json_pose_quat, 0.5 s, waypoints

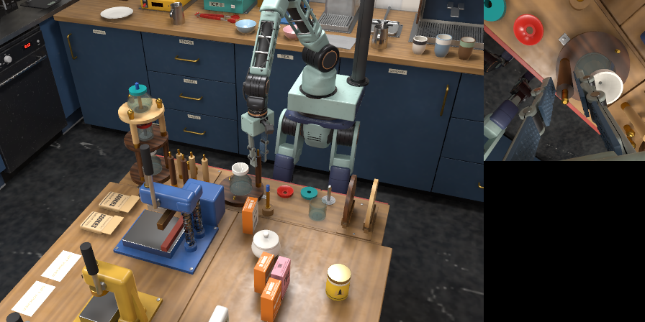R 480 -88 141, 0 0 -100, 89 -46 0, 31. Base. Camera 1775 402 1172, -74 -31 -60, -37 93 -3
{"arm": {"position": [0.480, -0.088, 0.141], "rotation": [0.001, -0.854, -0.520, 0.001], "gripper": 0.031}, "base": [0.000, 0.000, 0.000]}

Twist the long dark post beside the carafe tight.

{"arm": {"position": [0.480, -0.089, 0.141], "rotation": [0.000, -0.414, -0.910, 0.002]}}
